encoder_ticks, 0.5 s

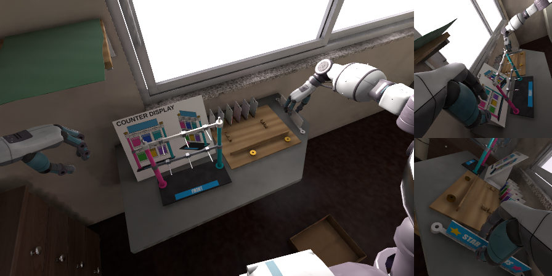R joints 104 38 -88 47 127 -76 -94, 866 -320 56, 1 5 -100, -6 100 5, 23, tips 21 36 153, 30 79 155, 6 79 155. L joints 120 104 -73 105 128 -71 -45, 508 584 418, 15 -14 -98, -69 70 -20, 24, tips 21 -35 153, 30 -80 155, 6 -80 155. Torso joints 428. Base. Camera 132 279 865, 63 -9 -77, -21 -98 -5
3228,2479,1049,2580,3493,1179,974,23,21,36,153,30,79,155,6,79,155,3408,3235,1212,3242,3500,1239,1541,24,21,-35,153,30,-80,155,6,-80,155,428,0,0,2048

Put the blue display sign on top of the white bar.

3228,2479,1049,2582,3492,1180,975,11,21,42,153,30,72,155,6,74,155,3408,3235,1212,3242,3500,1239,1541,25,22,-35,153,30,-81,155,6,-80,155,428,0,0,2048
